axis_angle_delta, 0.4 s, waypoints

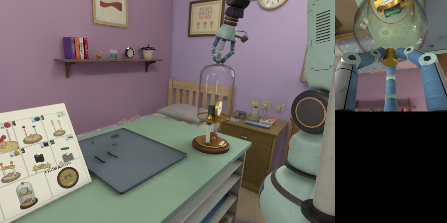R 429 -175 1278, 26 -4 -96, 60 79 13, 20, tips 0 -18 146, 14 8 146, -17 9 147. Base. Camera -68 681 1298, 66 -70 -27, -72 -69 3

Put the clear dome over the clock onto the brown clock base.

position: 0.0 0.0 -7.2; rotation: -0.44 -0.73 -0.53 0.1; gripper: 0.6; thumb: 0.0 1.1 -0.5; index: -1.2 -0.5 -0.6; middle: 1.4 -1.0 -0.7
base: 0.0 0.0 0.0
